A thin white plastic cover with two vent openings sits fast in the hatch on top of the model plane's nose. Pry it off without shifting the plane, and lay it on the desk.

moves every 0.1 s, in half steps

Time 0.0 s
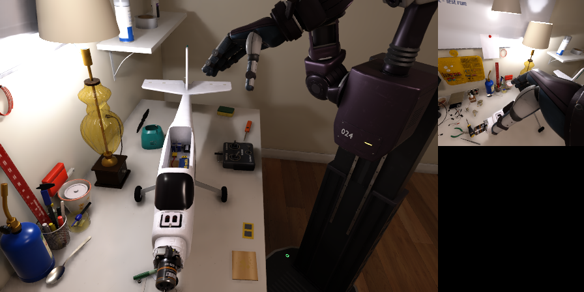C536 R504548368461582459427500569081t513490603i518589604m503590605r489590602l476588586e554509435

R502500499
Rm500499500
Ri498500500m500484499r500491501l500498501
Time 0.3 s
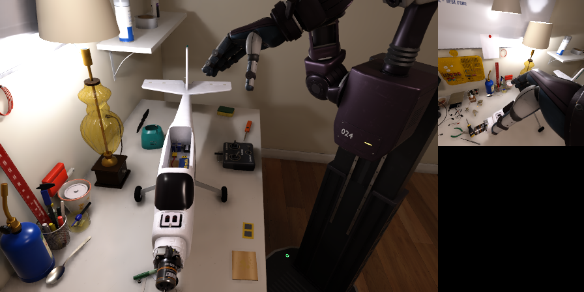C536 R504549368461582459427500569081t513490603i518589604m503588605r489590602l476588586e554509435

Ri496500500m500463488r500464495l502480506
Ri496500500m501453468r502447473l505455497
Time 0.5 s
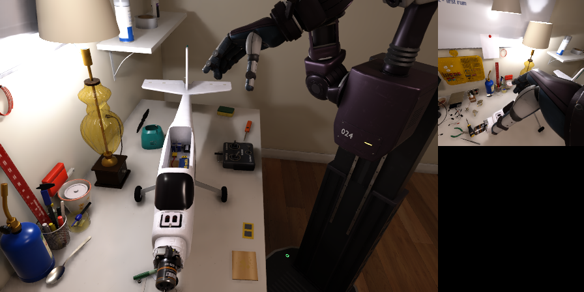C536 R504549368461582459427500569073t513490603i515589604m503561599r489564601l478575591e554509435

Ri497500500m502465463r502458456l506449473
Rm501485474r502481463l503469461
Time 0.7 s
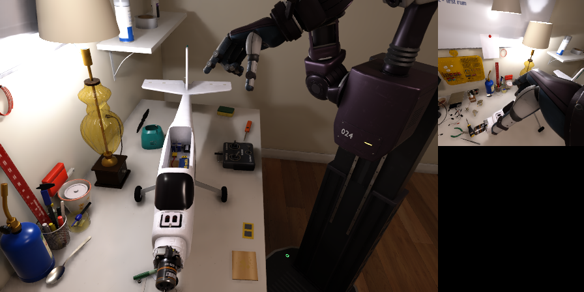C536 R504549368461582459427500569061t513490603i513589604m505538571r491534568l482535573e554509435

Rl501490471
Rm500499495l501500489
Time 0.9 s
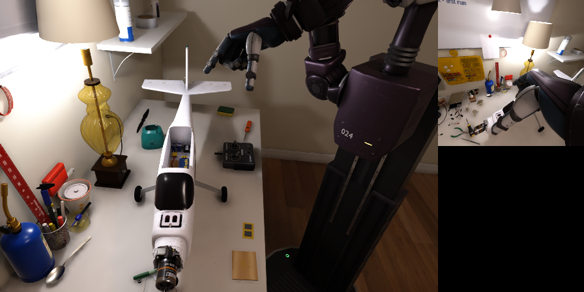C536 R504549368461582459427500569061t513489603i513589604m505536566r491533559l482532554e554509435

Rt500501500i500499500m500500496r500500496l501500495
R497510497502498501500t500508501i500491500
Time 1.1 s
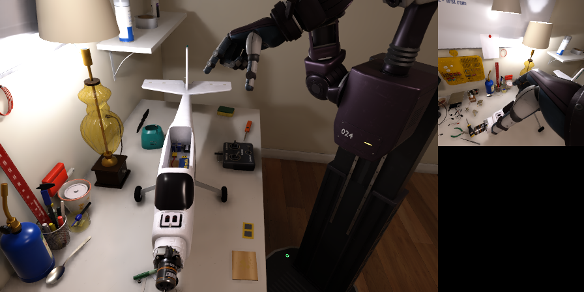C536 R504549368461582459427500569060t513490603i513588604m505536564r491533558l482532553e554509435

R489526497506492500500t500512496i500486493
R474550496509486497500t500514490i500485487
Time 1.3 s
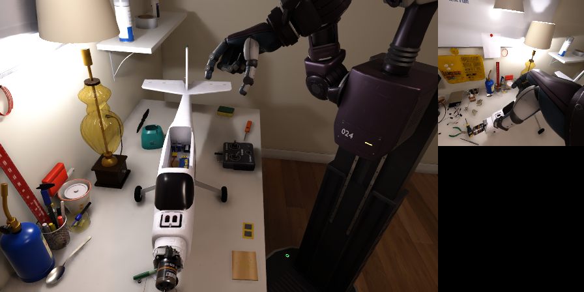C536 R502552367463584460425498566044t513500602i513575601m505537563r491533555l482532550e552509435

R461572497512482493500t500512487i500491488
R452592498514478494500t500507497i500498500e432534503
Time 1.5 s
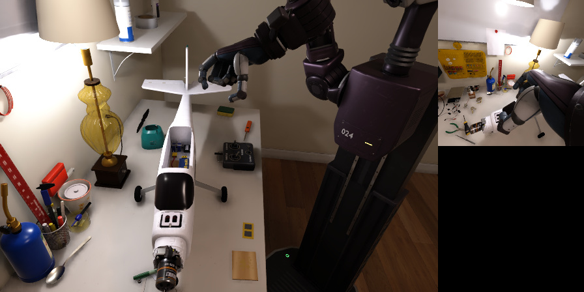C536 R498560367467586461421498561033t513507594i513570592m505537563r491533555l482532550e548511435

R450608500517474492500t500512498i501490498m501500498r500501498l500500498e424544504
R449614504515472492500t500502497i500500499m501500500r500501500l500501500
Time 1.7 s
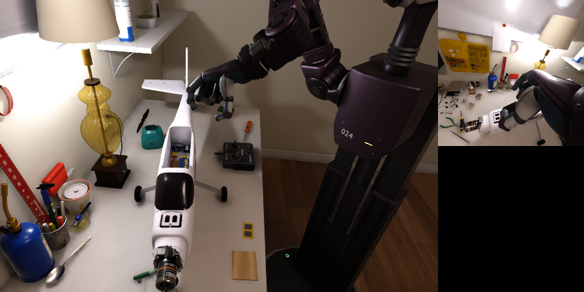C536 R493571367473589463416497554025t513513595i513565594m505537562r492534554l482533549e541516435

R452618507512470493500t500505499i501494497m500500499r500500499l500500499e421558514
R457620510510468495500t499496497i499504498m500500501r500500501l500500501e408574527
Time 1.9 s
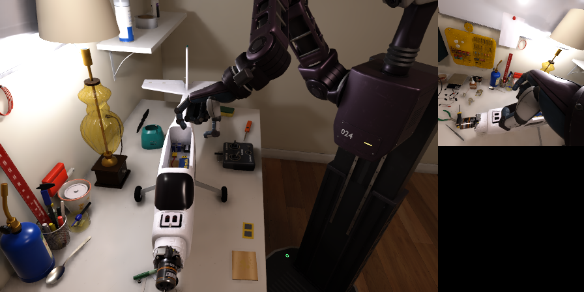C536 R489579368478591465412497547026t513513593i513566592m505537562r492534555l482533550e533521436

R461620513508468494500i499503499e404588536
R461620518506468493500t500496498e408602543
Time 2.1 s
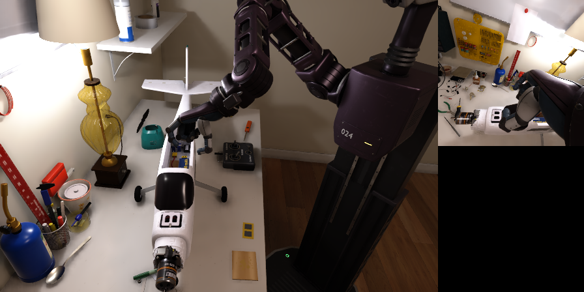C536 R484594370485593465406498534029t512511591i513568591m505537562r492534555l482533550e524529439

R463620520506468495500e417610548
R466620523503466497500e427620555
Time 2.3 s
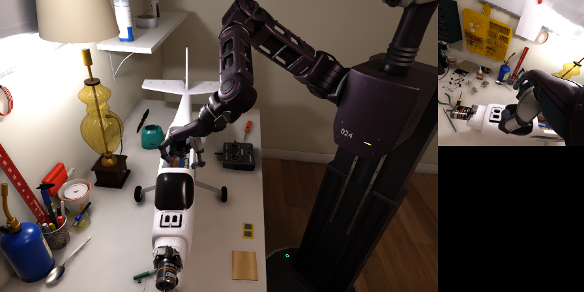C536 R481606372491594466403499523031t513510591i513569592m505537562r492534555l482533550e515540443

R469616526503466497500e442620560
R475608528501470496500e458612556
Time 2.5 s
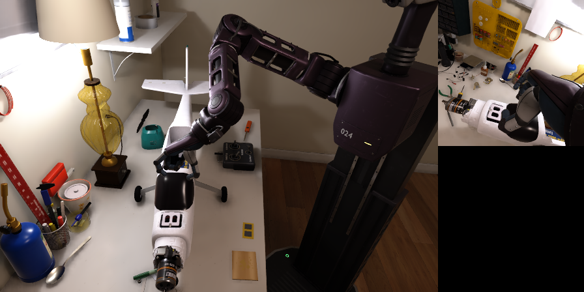C536 R478618374496594466401500512031t513510591i513569592m505537562r492534555l482533550e509551449

R480594525501474498500e473596550
R485574521500478500500
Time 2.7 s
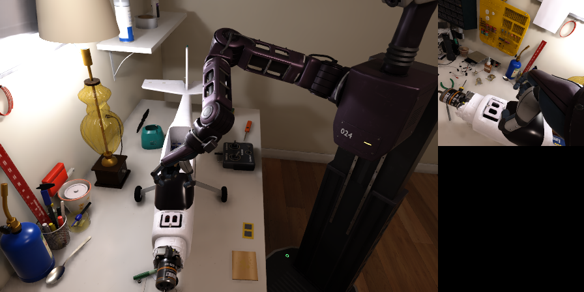C536 R476625376499594466400501506031t513510591i513569592m505537562r492534555l482533550e506561454

R491556516500482500500
R495536511500488500500
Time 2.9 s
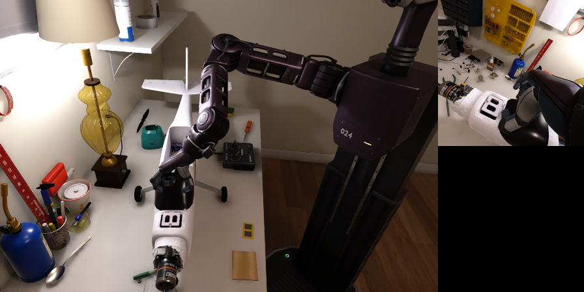C536 R474632378501594466400501498031t513510591i513569592m505537562r492534555l482533550e506565456

R498518508
R501508502e499512510
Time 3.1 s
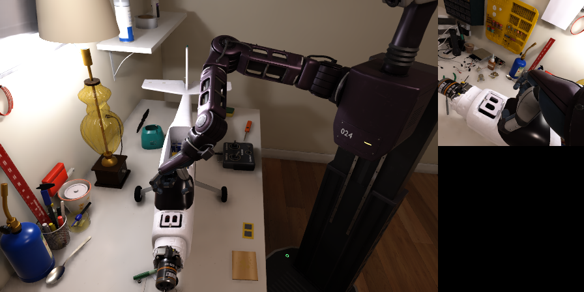C536 R474633379502594466400501497031t513510591i513569592m505537562r492534555l482533550e505567457

R502502501
R502498499500498500500
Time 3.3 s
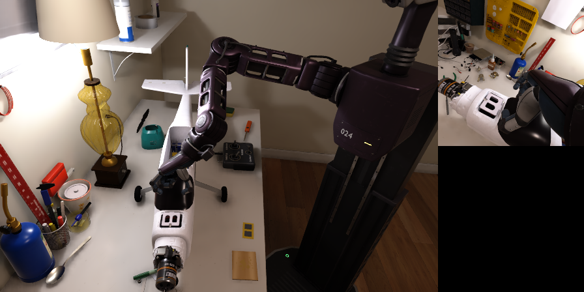C536 R474634379502594466400501497031t513510591i513569592m505537562r492534555l482533550e505568457

hold
hold
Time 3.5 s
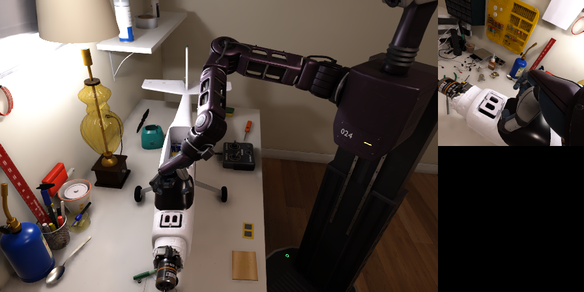C536 R474634379502594466400501496031t513510591i513569592m505537562r492534555l482533550e505568458

R503508490
R502518480
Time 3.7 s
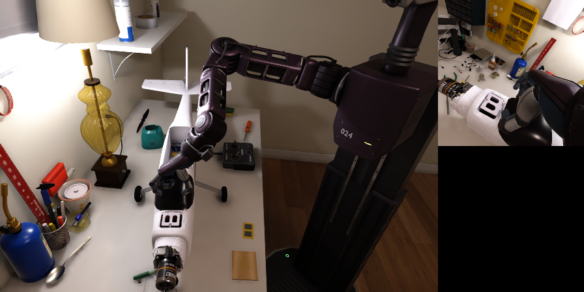C536 R474634378502594466400501496031t513510591i513569592m505537562r492534555l482533550e505568457

R500530465
R499538456499498502500
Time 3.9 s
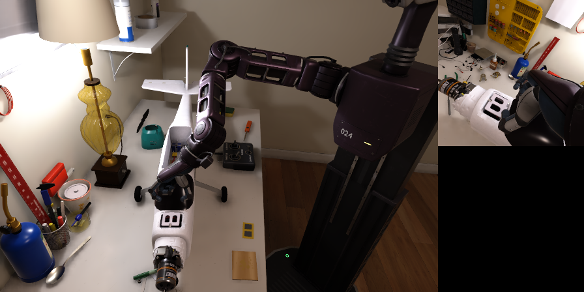C536 R474638374503594466400501496031t513510591i513569592m505537562r492534555l482533550e505570454

R500546458
R500548471500498500500
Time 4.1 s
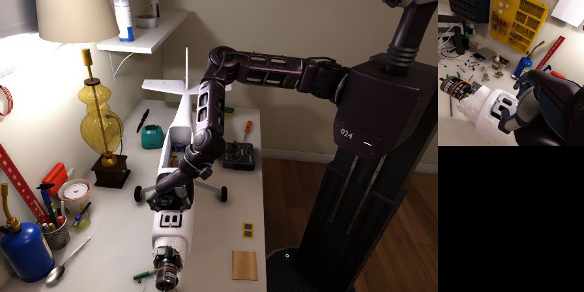C536 R473641371502594466400501495031t513510591i513569592m505537562r492534555l482533550e504572449

R502542486
R503534497
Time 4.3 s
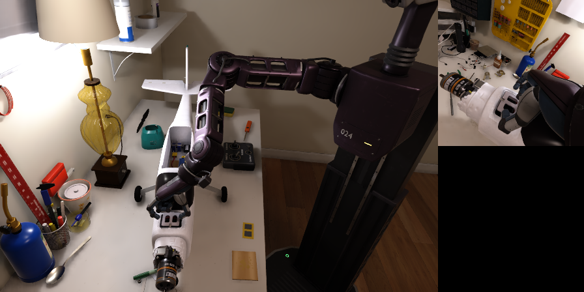C536 R473646369503594467400501495031t513510591i513569592m505537562r492534555l482533550e504575446

R504522499
R504512499
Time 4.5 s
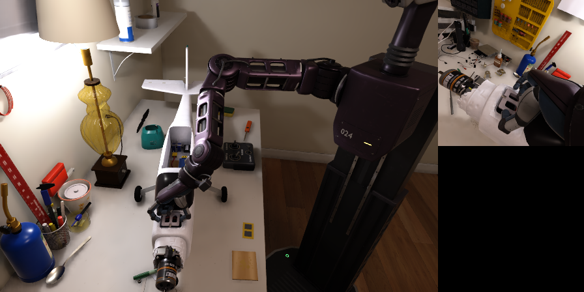C536 R473649369503594466400501494031t513510591i513569592m505537562r492534555l482533550e504577445

hold
R502500501
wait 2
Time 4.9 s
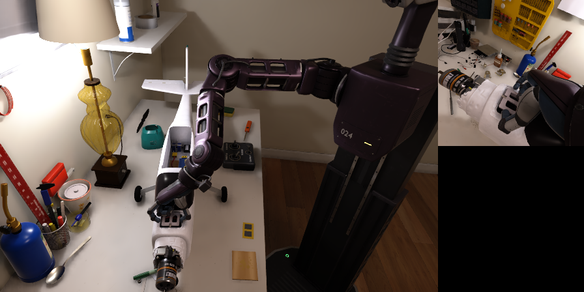C536 R473649369503594466400501494031t513509591i513569591m505537562r492534555l482533550e504577445

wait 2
R504498499
hold
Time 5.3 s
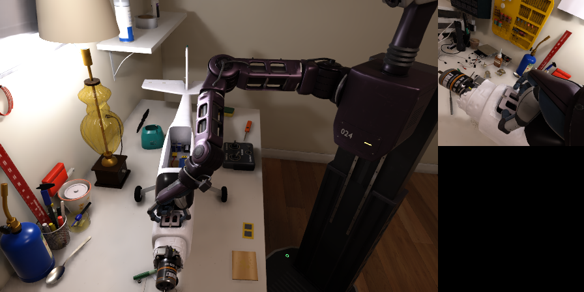C536 R473649369503594466400501495031t513509591i513569592m505537562r492534555l482533550e504577445

hold
hold
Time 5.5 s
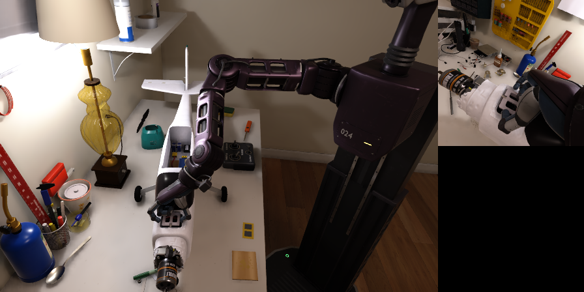C536 R473649369503594466400501495031t513509591i513569592m505537562r492534555l482533550e504577445

R504502499t500504500i501495500
R504504499t500505500
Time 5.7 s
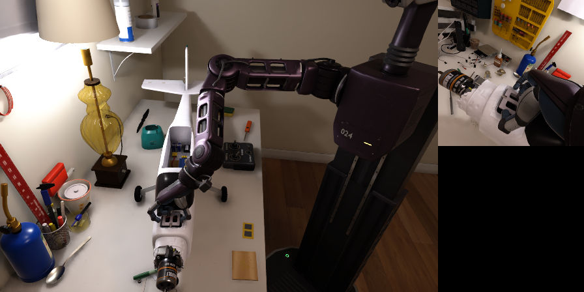C536 R473649369503594466400501495030t513510591i513569592m505537562r492534555l482533550e504577445

R504504499500502500500t500504500i500499500
Rt500505499i500496499m500500499r500500499l500500499
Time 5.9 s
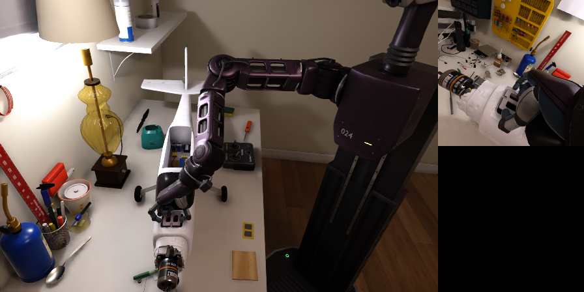C536 R474649369503594466400501495029t513511591i513568592m505537562r492534555l482533550e504577445

Rm500500498r500500498l500500498
R502504499500500500500i500494499m500500498
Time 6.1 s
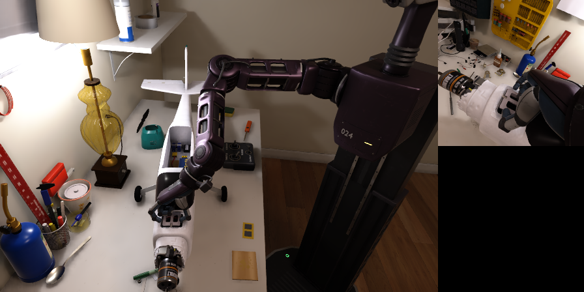C536 R474649369502594466400501495029t513511591i513568591m505537562r492534555l482533550e504577445

Rt500504499m500500498
Rt500504500i501496500r500500499
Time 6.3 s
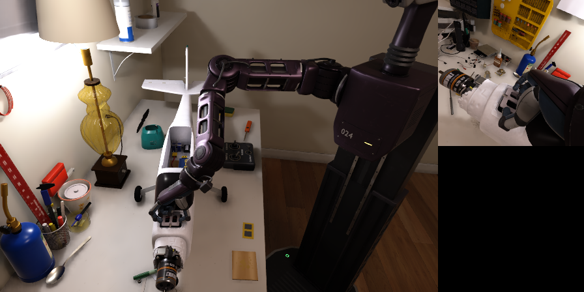C536 R474649369502594466400501495026t513513590i513565591m505537561r492534553l482533548e504578445

Rm500500499l501501499
hold
R502502501498500499500
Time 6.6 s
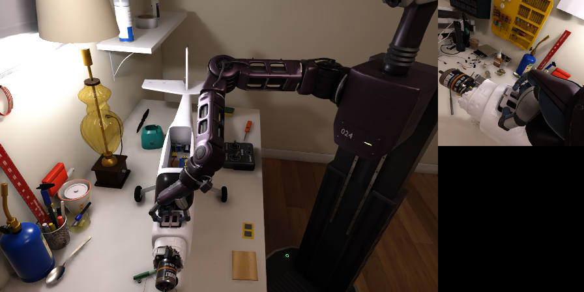C536 R474649369502594466400501495025t514513590i514565591m505537560r492534553l482533548e504578445

hold
R502500499496500501500
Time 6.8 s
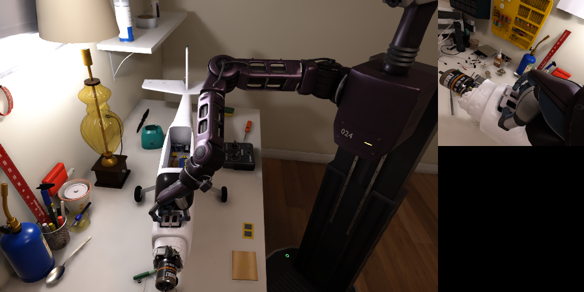C536 R474649369503594465400501495025t514513590i514565591m506537559r492534553l482534548e504578446

R502498499494500500500
R504494501492500500500
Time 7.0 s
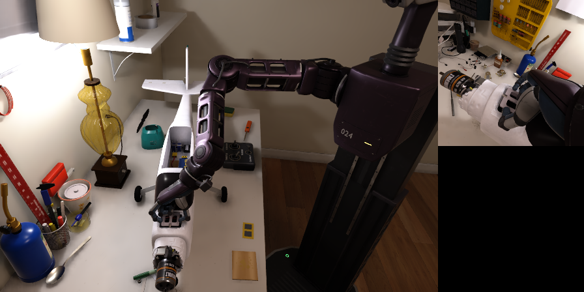C536 R474649369502593463400501495025t514513591i514565591m506537559r492534553l482534548e504578446

R504490501492500500500
R504484499
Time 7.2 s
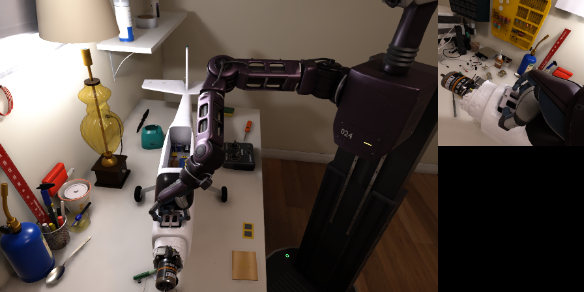C536 R474649369503592461400501495025t513513591i514565591m506537559r492534553l482534548e504578448

R502476499t500506499i500495499m500500499r500501499
R502468499i500494498l500500499
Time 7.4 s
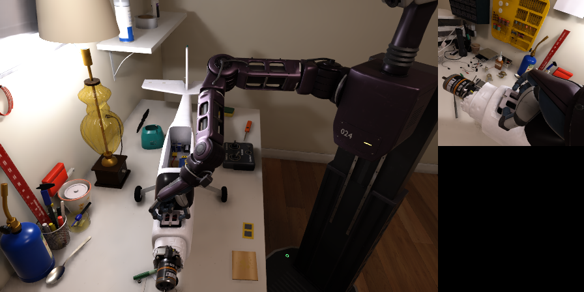C536 R474647369503592460400501495025t513513591i514565592m506537559r492534553l482534547e504577448

R502462501t500507498i500493498m500500498r500501498l500500498
R504460501t500508498m500500497r500500498
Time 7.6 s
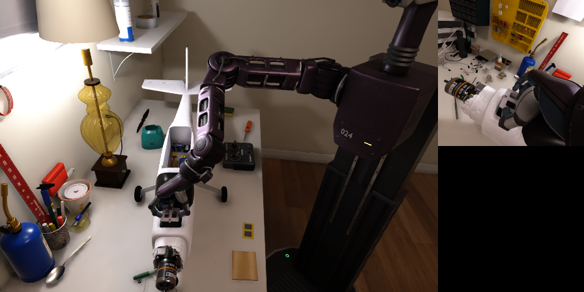C536 R474643369503592460400501495025t513514591i513565591m506537558r492535552l482534547e504576449

R504466501t500509498i501492498r500500498l500500498e502474507
R502478499m500500497r500500498
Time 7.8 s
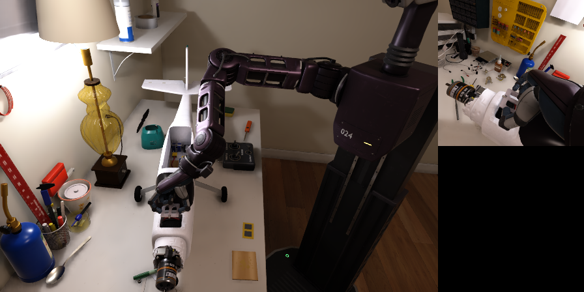C536 R474640369502592460400501495025t513514591i513565592m506537556r492535550l482534545e504573450

hold
R502498499i501491497m500500498r500501498l500501498
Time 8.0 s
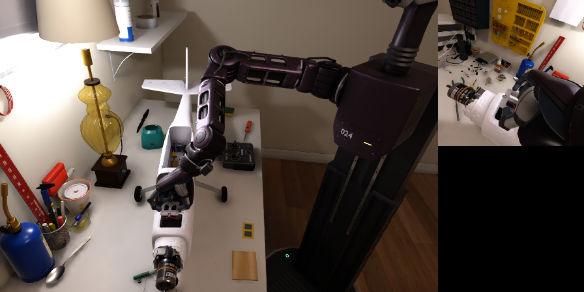C536 R474639369502592460400501495025t513514591i513565592m506537555r492535549l482534545e504572450

hold
hold
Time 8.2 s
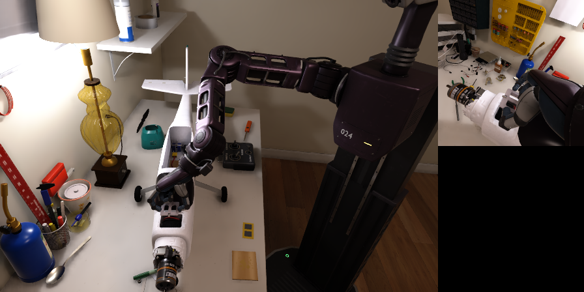C536 R474639369503592460400501495025t513514591i513565592m506537554r492535548l482535543e504572450

R522498509500502500500m500501499r500501499
R545498516500506500500
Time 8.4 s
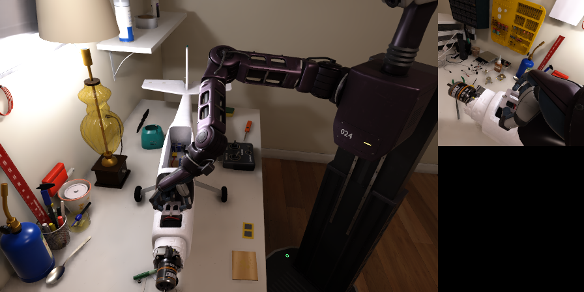C536 R476639370502592460400501496025t513514591i513565592m506537553r492536547l482535543e504572450

R572498526502510501500
R589500531502514501500t501509498
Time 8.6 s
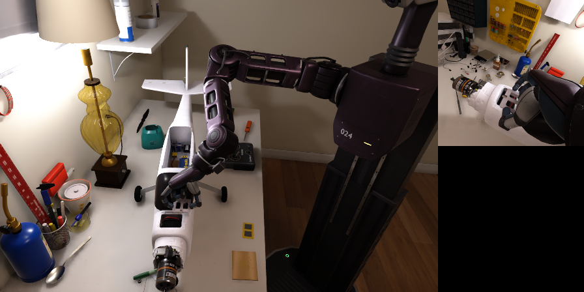C536 R483639373501592460400501500025t513514591i513565592m506538553r492536547l482535543e505572452

R599506538504516501500t501511497i502489496
R599516544504518501500t501513497i502487496
